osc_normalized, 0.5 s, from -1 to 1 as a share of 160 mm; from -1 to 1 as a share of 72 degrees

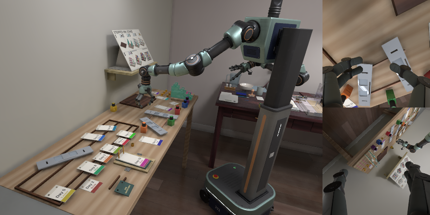R 330 -78 251, 36 79 -49, -35 60 72, 126, tips 0 -75 146, 12 74 147, -12 74 147. L 407 653 83, 0 1 -100, 9 -100 -1, 57, tips 0 37 135, 12 -36 136, -12 -37 137. Base. Camera -733 1273 615, 77 -51 -39, -53 -85 5

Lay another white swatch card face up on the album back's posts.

[0.003, 0.019, 0.000, 0.000, 0.000, 0.000, -1.00, 0.000, 0.000, 0.000, 0.000, 0.000, 0.000, 0.000, 0.000, 0.000, 0.003, 0.017, -0.011, -0.001, 0.000, 0.000, 0.10, 0.000, 0.000, 0.000, 0.000, 0.000, 0.000, 0.000, 0.000, 0.000, -0.006, -0.035, -0.018]
